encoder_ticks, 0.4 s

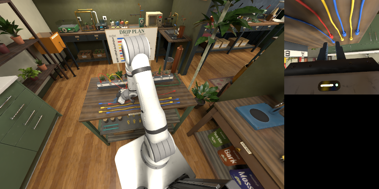R joints 5 38 129 106 46 16, 545 108 60, 41 65 -64, -85 53 -1, 20. Torso joints 551. Base. Head -26 49. Camera -7 115 719, 59 -29 -75, -45 -90 0
2109,2477,3519,3253,2566,2229,20,551,0,0,2048,1747,2605

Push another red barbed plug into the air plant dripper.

2058,2557,3402,3158,2573,2283,16,551,0,0,2048,1747,2605
